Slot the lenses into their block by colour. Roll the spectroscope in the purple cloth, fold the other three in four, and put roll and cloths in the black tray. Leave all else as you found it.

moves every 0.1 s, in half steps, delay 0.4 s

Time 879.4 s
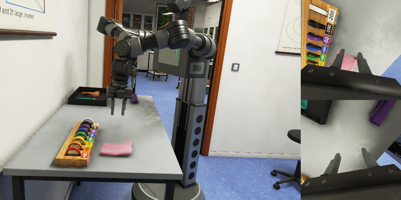C515 R471581637500600499569500572061e425485666 L470588512497600499597503523037e528493517

L513528427499512497500e475550518
L512522442499510497500e469544522
L507512468
hold
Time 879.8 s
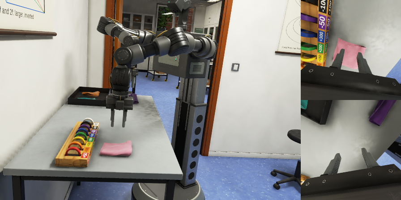C515 R471581637500600499569501572061e425485666 L473595493499600501599501513037e527501517

hold
hold
hold
hold
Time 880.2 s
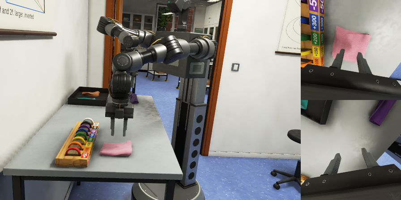C515 R471581637500600499569500572061e425485666 L475600483500600500600500508037e522510520

L496510500
L496520500500502500500
L496530500
L494534499
L494536499
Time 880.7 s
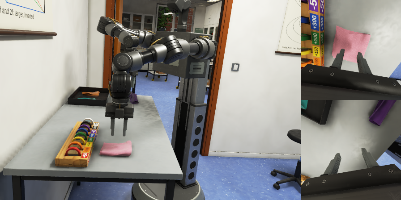C515 R471581637500600499569500572061e425485666 L475599483500600500600500508037e522509520

L498534499
L500530500
L500524500
L500514500
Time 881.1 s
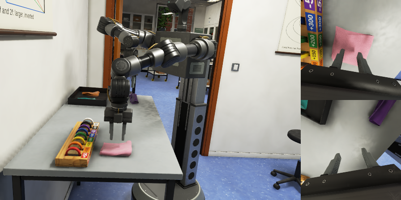C515 R471581637500600499569500572061e425485666 L474605483500600500600500507037e518515524

hold
L500500500
hold
hold
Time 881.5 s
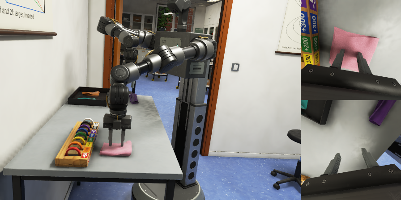C515 R471581637500600499569500572061e425485666 L473612483500600500600500507037e516521527

hold
hold
L501500498
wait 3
L499504502
L500512500
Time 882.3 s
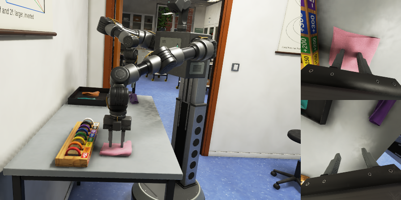C515 R471581637500600499569500572061e425485666 L473612483500600500600500507037e516522527

L500514500
hold
L500504500
L502504501
L504506500
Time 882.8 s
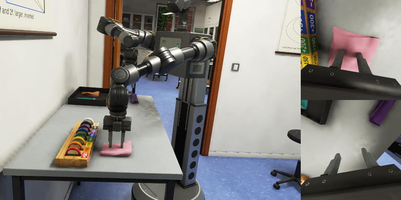C515 R471581637500600499569500572061e425485666 L473614483500600500600500507037e516523528

L511506500
L522504500
L530504502
L534504501
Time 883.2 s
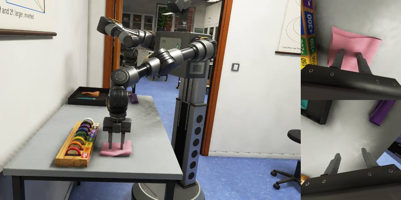C515 R471580637500600499569501572061e425485666 L473615483500600500600500507037e515525528

L536504502
L535504504
L535504504
L533504503
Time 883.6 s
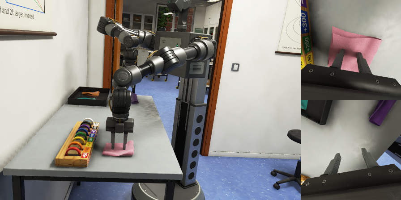C515 R471581637500600499569500572061e425485666 L477615483500600500600500507037e520521523

L534504501
L536504502
L535504504
L535504504
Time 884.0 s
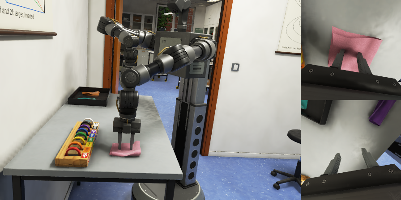C515 R471581637500600499569500572061e425485666 L484615484500600500600500507037e530517515

L536504502
L536504502
L536504502
L535504504
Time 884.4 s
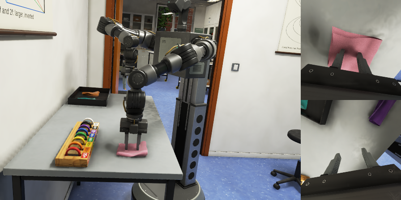C515 R471581637500600499569500572061e425485666 L491615485500600500600500507037e539516510

L533504503
L536504502
L536504502
L535504504
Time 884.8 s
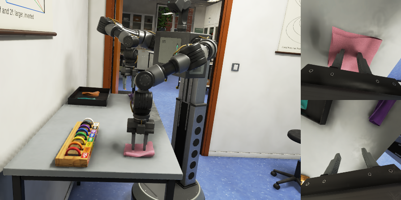C515 R471581637500600499569500572061e425485666 L498615485500600500600500507037e547514507

L536504502
L536504502
L533504503
L535504504
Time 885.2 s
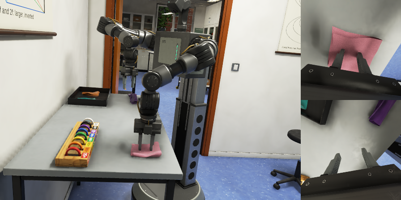C515 R471581637500600499569500572061e425485666 L505615486500600500600500507037e554513504

L535504504
L536504502
L536504502
L536504502
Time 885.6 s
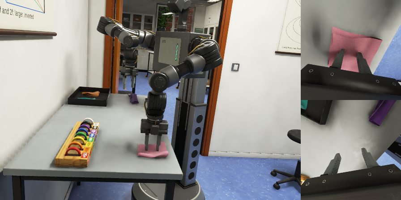C515 R471581637500600499569500572061e425485666 L512615486500600500600500507037e562513502

L536504502
L532504503
L525504502
L516504503
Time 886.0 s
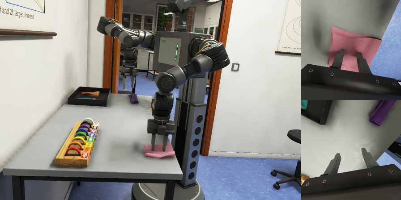C515 R471581637500600499569500572061e425485666 L519615487500600500600500507037e569512501

L508504501
hold
hold
L504482500
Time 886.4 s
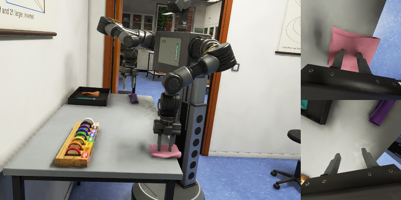C515 R471581637500600499569500572061e425485666 L525615487500600500600500507037e575512500

L509464499499500502503
L513454499499498508500
L522454500500498515505
L527464498499500523500
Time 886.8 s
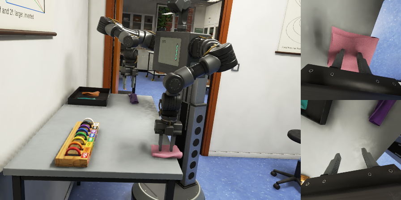C515 R471581637500600499569500572061e425485666 L526614488500600500600500507037e576512500

L530474500497500532500
L532478501498500536500
L533480499498500536505
L530482500498500536500
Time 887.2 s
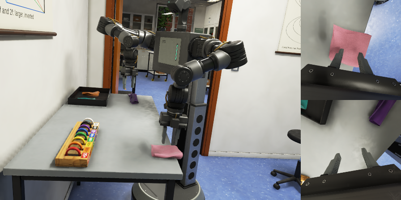C515 R471581637500600499569500572061e425485666 L530605487492600500599508508042e585508500

L530488502498500536500
L528498501498500536500
L526506500498500536500
L526510500498500536500
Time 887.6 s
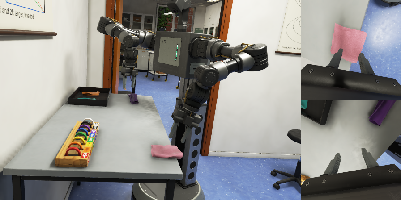C515 R471580637500600499569500572061e424485666 L536601487467594498594533507047e610509505

L526512500496500535504
L525512502496500535500
L525512502497500538503
L522514499497500538500
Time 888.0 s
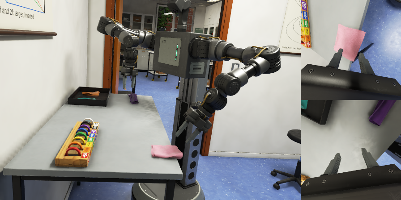C515 R471580637500600499569500572061e424485666 L542600487443582496582557507047e628510513

L516516498498500536500
L505520498496500535500
L496522498495498537500e428552465
L492524499495500537500
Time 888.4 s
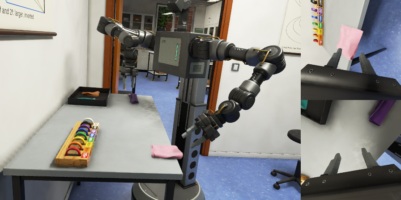C515 R471580637500600499569500572061e425485666 L548603487424564494564577505052e635511518

L490530502496500540500
L487528505498500540500
L486522503499500539500e464634535
L485518505499500532500e490618548
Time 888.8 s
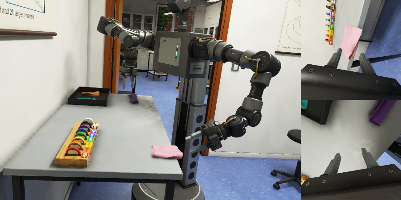C515 R471580637500600499569500572061e425485666 L549607486410544493544590503052e626516512

L490516502499498523500e503592549
L496508500498496514500e503554534
Le503520514
hold
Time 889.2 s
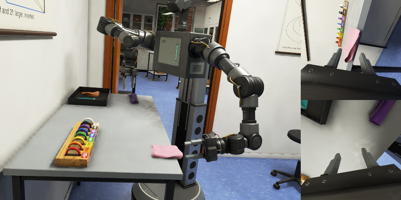C515 R471581637500600499569500572061e425485666 L547613487402517494517598502052e613542513

hold
hold
hold
hold
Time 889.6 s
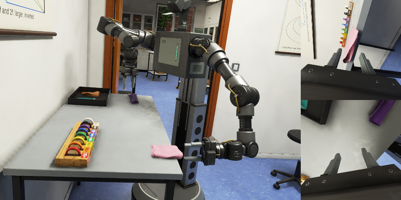C515 R471580637500600499569500572061e425485666 L546615487401509493509600501052e614555520

L497500501
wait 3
L498498499
L494498499
L489498500
L487498499
L487498499
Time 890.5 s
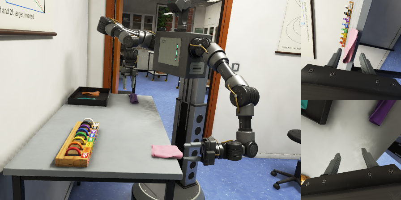C515 R471581637500600499569500572061e425485666 L546615487401509492509600501052e614555520

L489500500e504494500
L489500500
L489498500498500499500
L487498499
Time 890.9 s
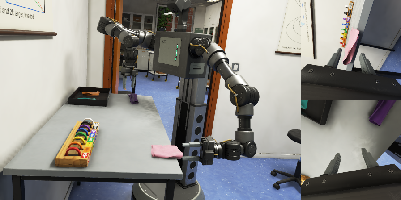C515 R471581637500600499569500572061e425485666 L544615487401509492509600501052e613554520

L490498498
L489498500
L490498498
L487500499e502500501
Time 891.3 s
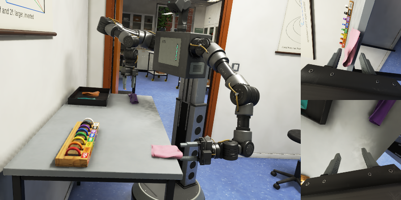C515 R471581637500600499569500572061e425485666 L541614487401509492509600501052e613553519

L489500500500502500496e504500502
L491498501e504498502
L492500499500500500492e502498501
Le504498502
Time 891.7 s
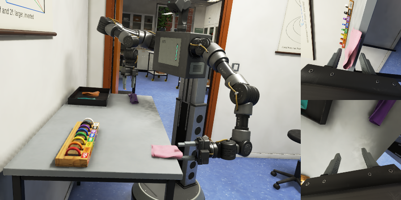C515 R471581637500600499569500572061e425485666 L539614487401509492509600500052e612553518

L497500501
hold
hold
L498500499500500500493
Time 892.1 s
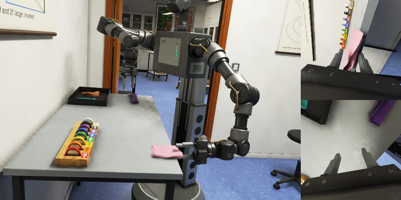C515 R471580637500600499569500572061e425485666 L537614486401509493509600500044e613553519

hold
L500498500500500500492
hold
hold
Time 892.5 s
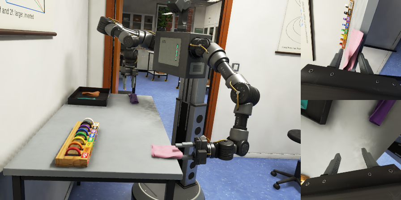C515 R471581637500600499569500572061e425485666 L536614487401509493509600500044e613553519

hold
hold
hold
L500500500500500500471
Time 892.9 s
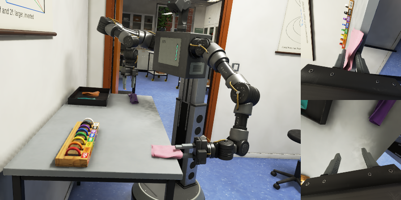C515 R471581637500600499569500572061e425485666 L536614486401509493509600500029e613553519

hold
hold
hold
hold
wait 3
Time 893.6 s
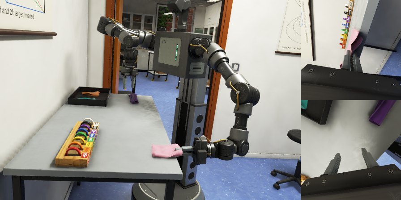C515 R471581637500600499569500572061e425485666 L536614486401509493509600500003e613553519

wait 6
L497494501499500491500
L497486501502500481500
L498480499502500475500
L499478502502500470500
L499478502503500467500
L499478502503500467500
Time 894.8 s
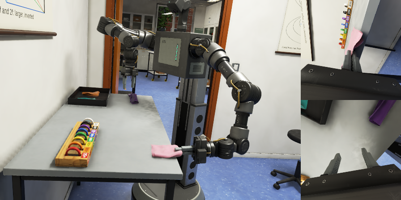C515 R471581637500600499569500572061e425485666 L536613486401513493513599500003e614550518

L499478502503502468500
L497476501503502468500
L497476501503500467500
L497476501503500467500
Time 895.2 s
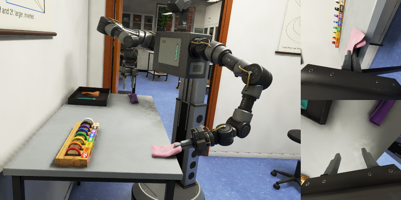C515 R471581637500600499569500572061e425485666 L535609486406534492534594502003e620530512

L499476502503500467500
L499476502504500469500
L497474501505500467500
L494474499505500467500
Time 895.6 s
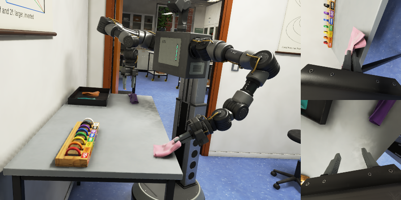C515 R471581637500600499569500572061e425485666 L535604487417555493555583504003e626516512

L489470500503496467500
L487466501503494468500
L486462503504494469500
L484462502505494467500
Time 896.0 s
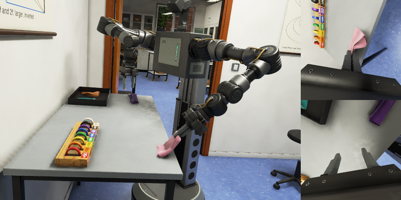C515 R471581637500600499569500572061e425485666 L534598487432573495573568506003e628511513

L479462504504494469500
L473462506505494474500
L462462512504492480500
L454460517502490486500
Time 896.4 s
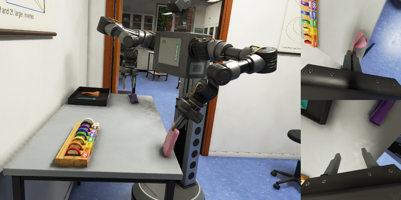C515 R471581637500600499569500572061e425485666 L532590487450587494586550510003e623511511

L449460522503490488500e422492478
L449460524502490490500e424478481
L448468530501488492500e429468483
L449478537502488494500e437468489
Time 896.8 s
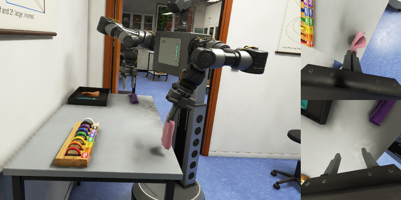C515 R471581637500600499569500572061e425485666 L525581488466594494592535516003e610513505

Re500500500 L453486545501488498500e446472494
L454492552500490500500e450470496
L455496555499490502500e451468499
L453496554501488503500e445466501
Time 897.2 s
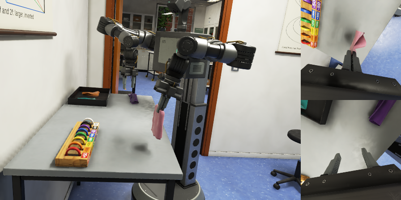C515 R471581637500600499569500572061e425485666 L514574494473596492593528524003e594509501

L454496552502488501500e438464504
L451494553500488500500e432460506
L453496554499488502500e433460510
L455496555499488502500e431462514
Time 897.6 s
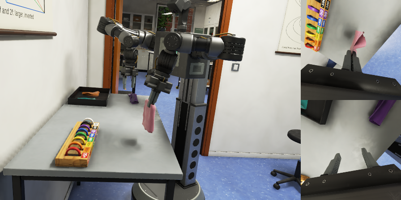C515 R471581637500600499569500572061e425485666 L504572505473596490590529532003e582502500

L455496555499488502500e427462519
L456496553499488502500e425468523
L455496555499488502500e424480524
L459498556499488502500e428484526
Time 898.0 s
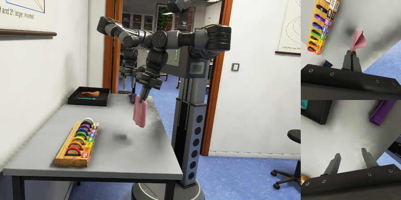C515 R471581637500600499569500572061e425485666 L494571516473596487587530540003e568494502

L462498560499490502500e427472534
L463498561499490502500e427468539
L463498561499490502500e428478541
L463500561499490502500
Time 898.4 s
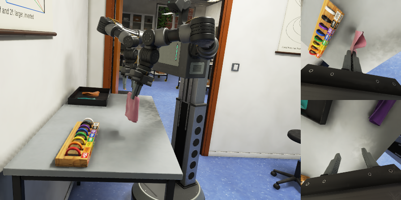C515 R471581637500600499569500572061e425485666 L484571528473595484582531548003e552487506

L463500561499490502500e433486545
L465500561499490502500e433472556
L465500561499490502500e432476562
L465498561498490504500e438486559
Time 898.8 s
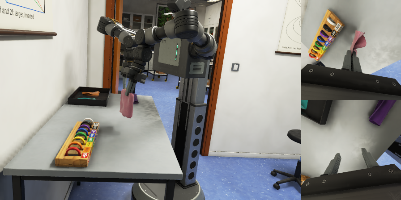C515 R471581637500600499569500572061e425485666 L476571541474595481578533554003e536482515

L465498561498490504500
L463500561499490502500
L465500561499490502500e445484572
L466500559499490502500e452474577
